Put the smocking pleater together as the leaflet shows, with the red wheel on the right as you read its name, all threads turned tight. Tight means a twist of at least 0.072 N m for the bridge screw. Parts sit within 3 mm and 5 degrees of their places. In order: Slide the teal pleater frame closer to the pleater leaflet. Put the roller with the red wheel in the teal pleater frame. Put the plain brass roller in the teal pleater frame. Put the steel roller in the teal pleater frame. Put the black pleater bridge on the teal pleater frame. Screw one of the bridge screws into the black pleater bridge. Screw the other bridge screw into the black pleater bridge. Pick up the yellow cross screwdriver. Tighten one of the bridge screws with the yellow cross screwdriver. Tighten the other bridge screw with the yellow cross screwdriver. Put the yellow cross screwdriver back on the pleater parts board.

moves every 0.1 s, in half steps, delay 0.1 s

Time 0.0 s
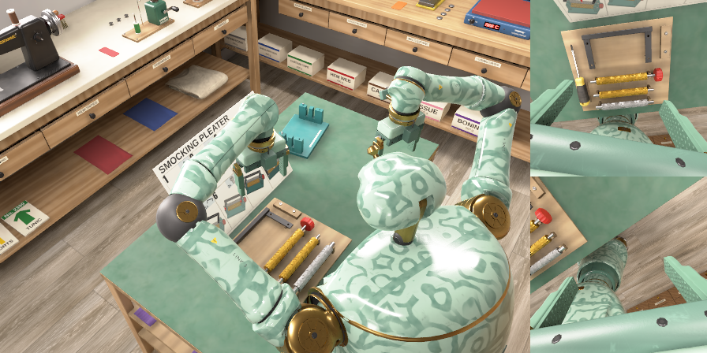C546 R573706466500600500584500554110e637680483 L490709448500600500585500553110e454665385

hold
R501500498 B499498504
B498493515
L501498498 B496486530
B494478545
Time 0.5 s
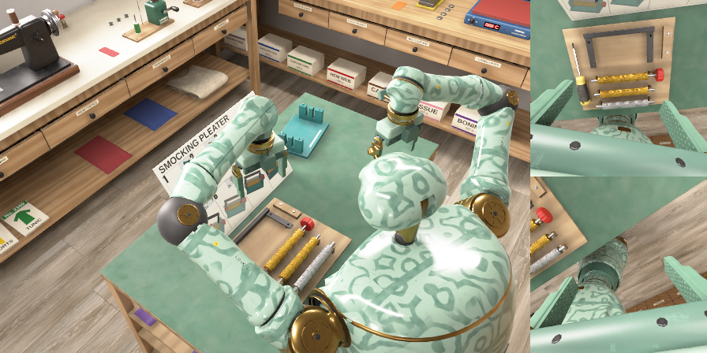C546 R572706466500600500583500556110e636680484 L489709446500600500583500556110e455665383

B493472557
B492468566
B492465572
R500498500 B492464575
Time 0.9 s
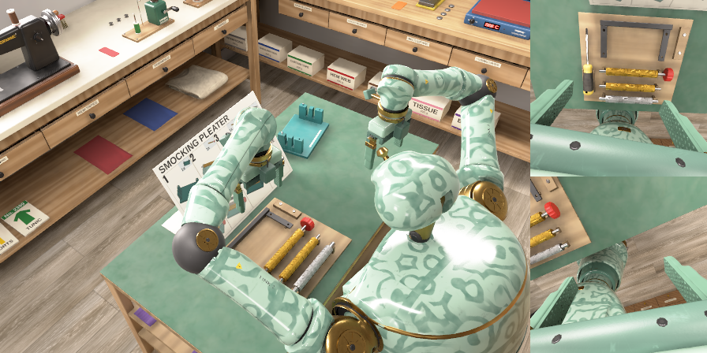C546 R566706469500600500572500570110e627680497 L488709435500600500572500569110e464665369

B492465573
B492467568
B493471560
B494477549
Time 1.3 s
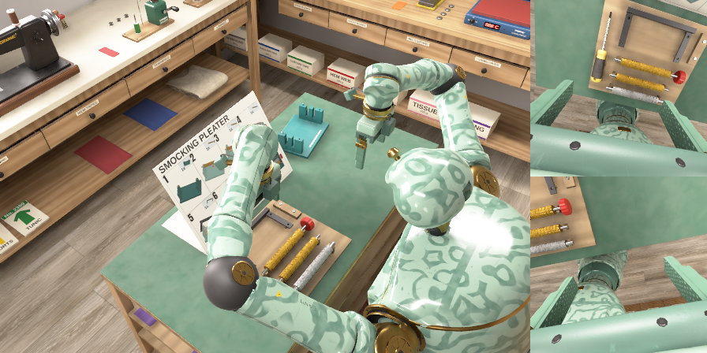C546 R557706471500600500554500584110e608680513 L489709420500600500555500584110e482665348

B495483535
B497491519
hold
hold
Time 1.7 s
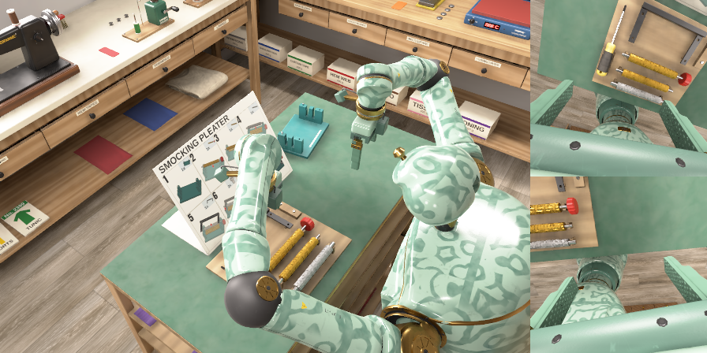C546 R554706471500600500549500587110e603680516 L490709415500600499549501587110e488665343

hold
hold
hold
hold
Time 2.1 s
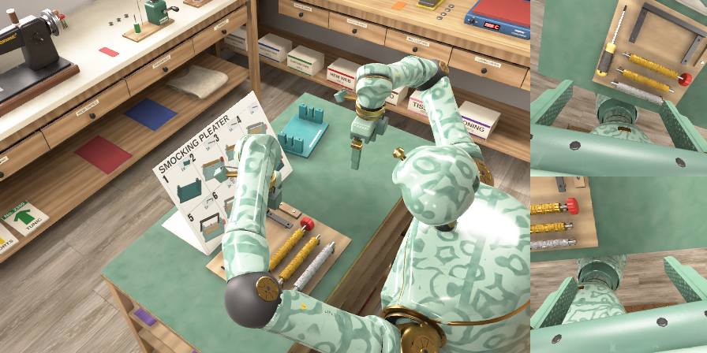C546 R554706471500600500549500587110e603680516 L490709415500600499549501587110e488665343

hold
R482520536500544504460 L473518479500500500460
R461542572503586510460 L446536460500500500460
R449552591503606512460 L429544451500500500460
R449550591501608513475 L428544449500500500475
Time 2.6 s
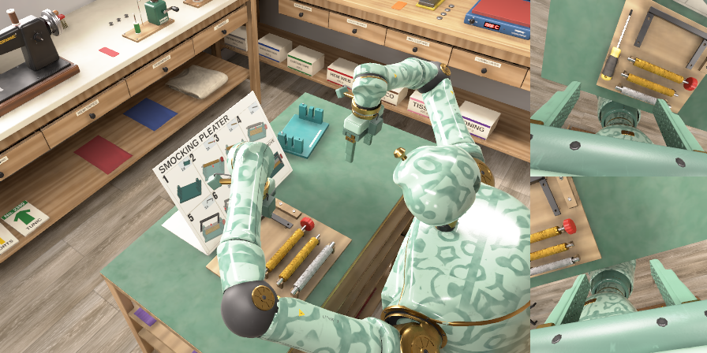C546 R550710478497600501572502569070e605684518 L484713411500600500549500587077e486668339

R453550590497606515500 L433542449
R452550591496606516500 L435542448
R450550592496608516500 L433542449
R450550592494608517500 L431544450
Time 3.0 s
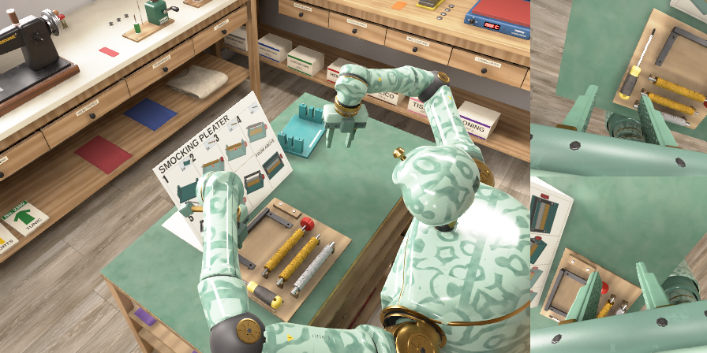C546 R540721497489599504599511499045e608693521 L469722401500600500549500587052e482677330

R452552591491608519500 L431544450
R452550591490606522500 L438540453
R452550591488604523500 L462524471
R450550592485604523500 L487508489
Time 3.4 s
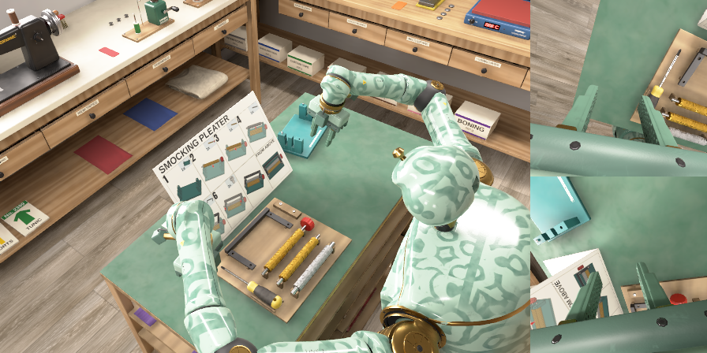C546 R529732516482598509568519430045e607702522 L455731391501600500549500587052e480685323

R451550594484604524500
R450548592482604525500e472550496
R452548591479604527500
R455546585480596526500
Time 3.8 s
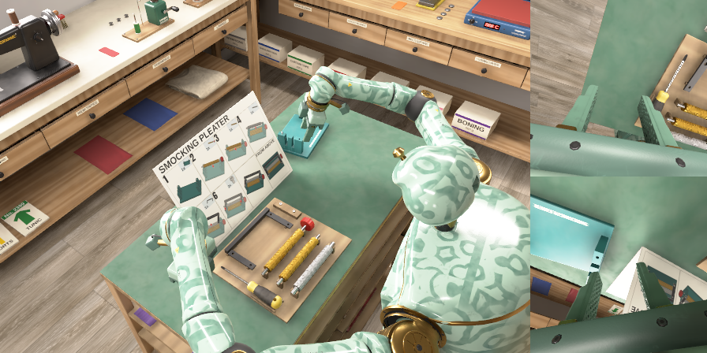C546 R519742536475596513499513401045e602710522 L453732390500600500549500587052e480686322

R470530555488562519500
R489510520
hold
hold
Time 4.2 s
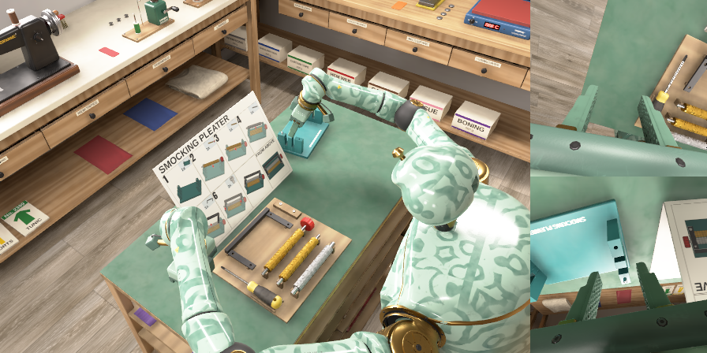C546 R513749547470594515454499411045e597716520 L453732390500600500549500587052e480686323

hold
hold
R488520503
R475540505
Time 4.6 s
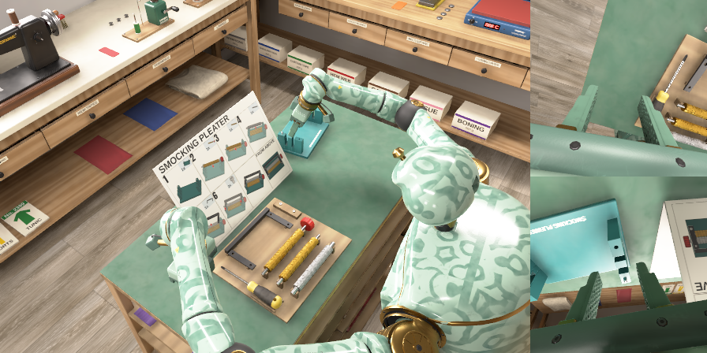C546 R513749548469594516454500411045e598716520 L453732390500600500549500587052e480686322

R476552503
R489552502
R500552500
R502550499
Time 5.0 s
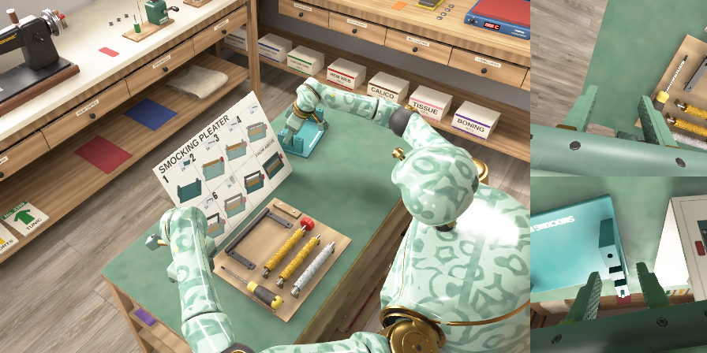C546 R509759548470594516454500411045e594721519 L453732390500600500549500587052e480686323

R502542499
R500530500
R502514499
hold
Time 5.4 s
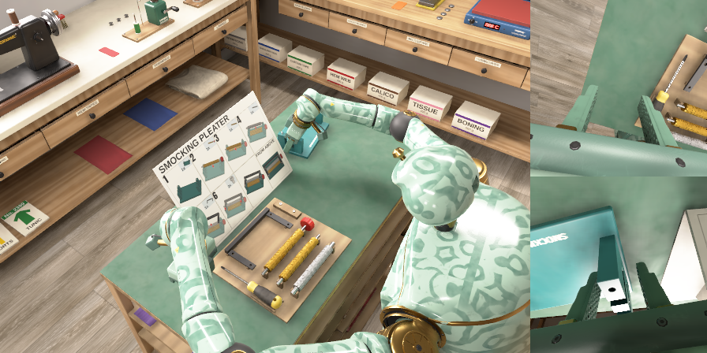C546 R509769549470594516454500411045e595725518 L453732390500600500549500587052e480686322

hold
hold
R500498500500500500460
R500498500500500500460
R502500499500500500460
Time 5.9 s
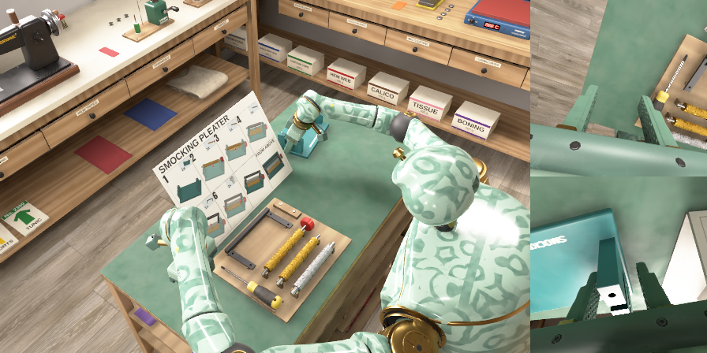C546 R509769549469594516454500411024e595725518 L453732390500600500549500587052e480686323

R501500497
hold
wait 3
R512500488502492499500
R526500480502482499500
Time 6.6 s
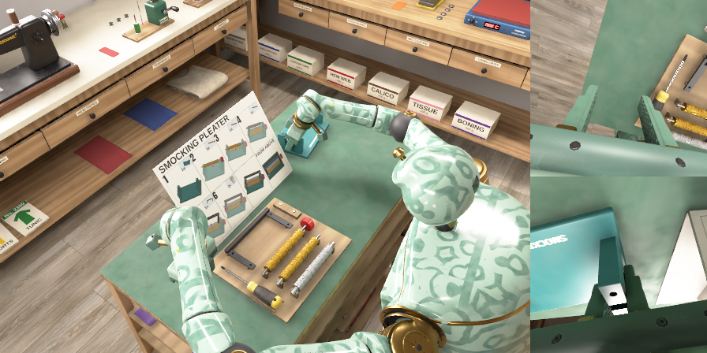C546 R509769549469594516454500411016e595725519 L453732390500600500549500587052e480686322

R539500468501472497500
R551500461499466498500
R555498456500462500500
R560498456499462498500
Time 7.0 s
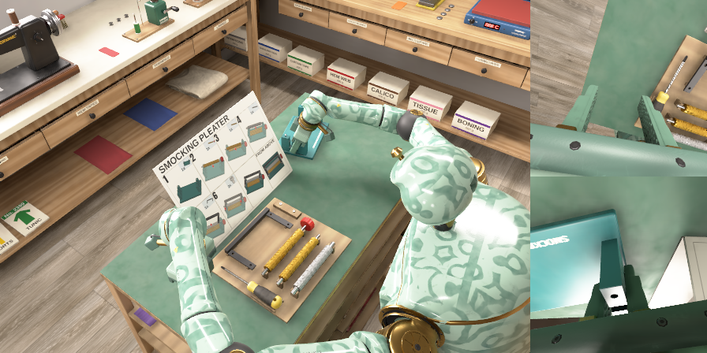C546 R514769545467594511468500405016e602725520 L453733390500600499549500587052e479686322

R560498453499462498500
R564498451499462498500
R563498449499462498500 L504496495
R562496447499464498500
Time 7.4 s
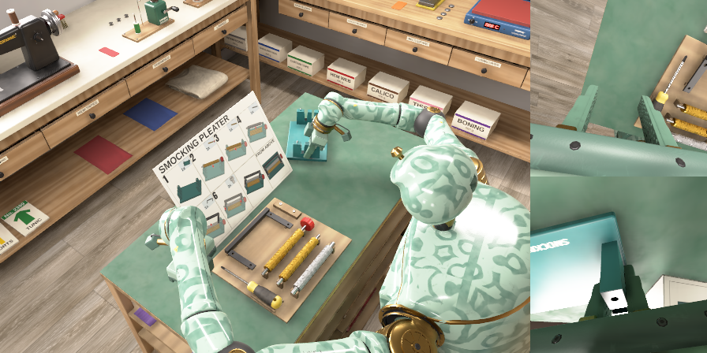C546 R524769538465594503493501400016e615723521 L453733390500600499549500587052e479686323

R561496443499466498500
R561496443501468497500
R563496442501470497500
R564494444501472497500
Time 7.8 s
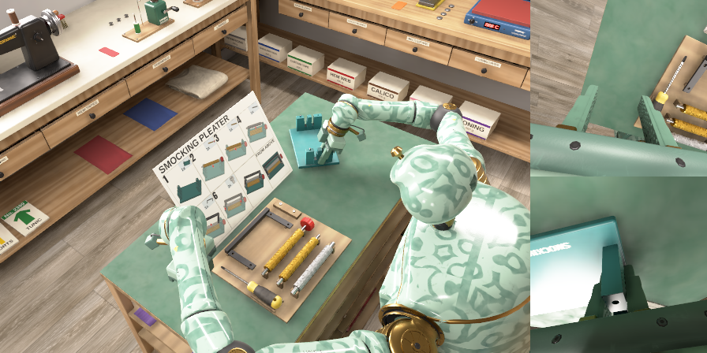C546 R535769531465594495516501401015e626720520 L453733391500600499549500587052e480686323

R566494443501472497500
R563494445499476498500
R554494450499482498500
R544494460499488498500
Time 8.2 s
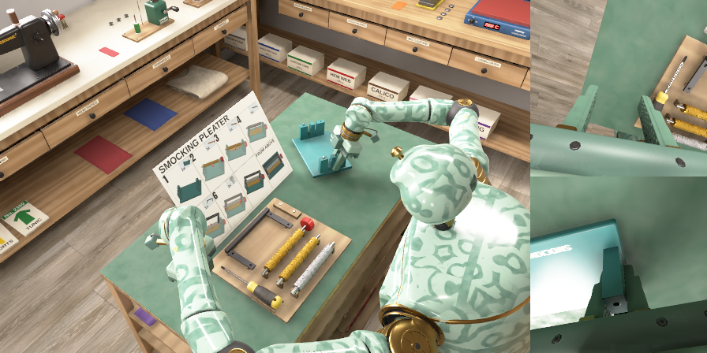C546 R545770522467594489533501406016e636715518 L453733390500600499549500587052e480686322

R524494474
R510494485
hold
R504494491
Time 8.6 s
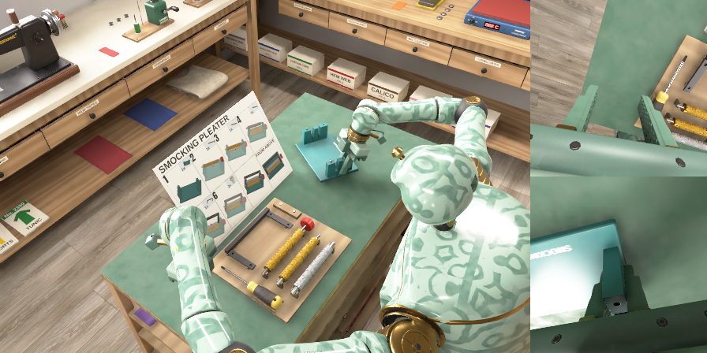C546 R549770519468594487538500407016e639713517 L453732390500600499549500587052e480686323

hold
hold
R504494491500498500522
hold
hold
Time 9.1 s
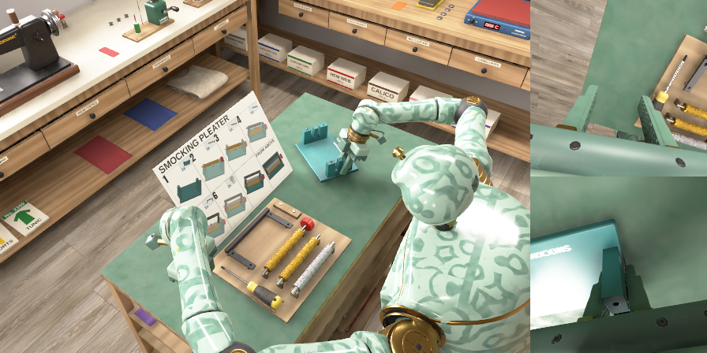C546 R549769519468594487538500408033e639713517 L453732390500600499549500587052e480686323

hold
hold
hold
hold
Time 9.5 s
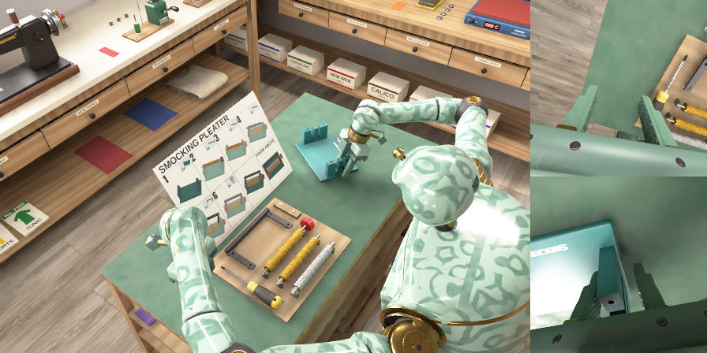C546 R550769518468594487539500408038e639713517 L453732390500600500549500587052e480686323

hold
R500478500
R500456500
R500446500
R502448499
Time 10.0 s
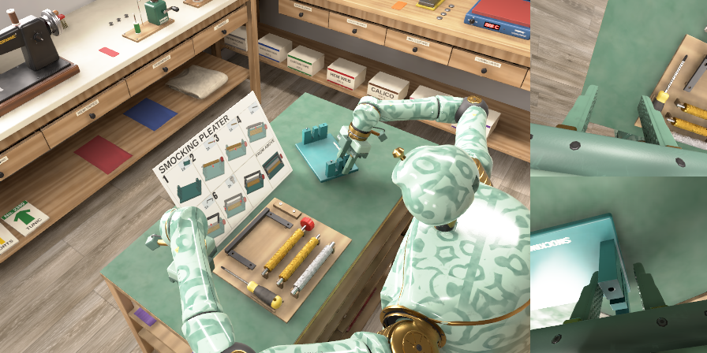C546 R549765518468594487539500408038e639712517 L453732390500600500549500587052e480686323

R500448500
R498448497
R487440478503496498500
R473440453504492495500
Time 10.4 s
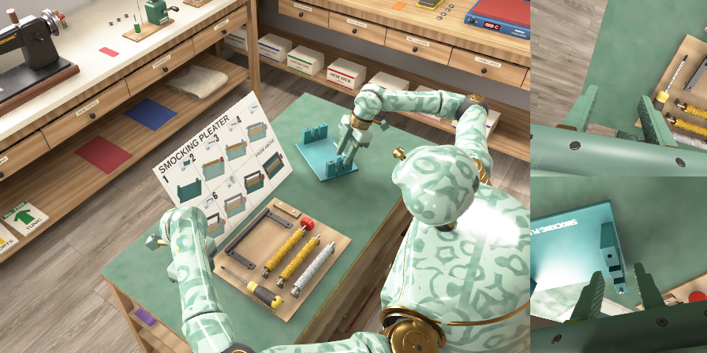C546 R549754518468594487539500408038e639711518 L453732390500600500549500587052e480686323

R454462422507488491500
R440490403508484490500
R434506392508482490500
R435506390508482490500
